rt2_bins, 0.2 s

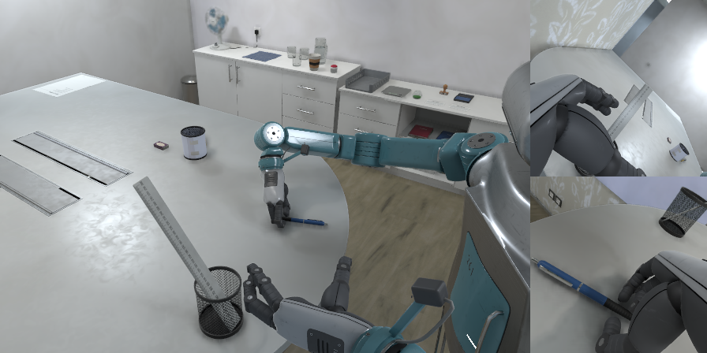R 508 -275 -5, -25 4 -97, 17 99 0, 13, tips 18 27 106, 18 67 107, 6 43 74. L 478 187 269, 11 -99 -12, -99 -13 10, 96, tips 15 12 123, 21 -106 124, 4 -106 125. Camera 488 581 642, 7 -86 -51, -100 -7 -1

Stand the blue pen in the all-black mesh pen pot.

0 128 128 128 128 128 128 237 128 130 127 128 126 128 128 128 128 128 128 128 128 128 128 0 128 128 128 128 128 128 128 128 128
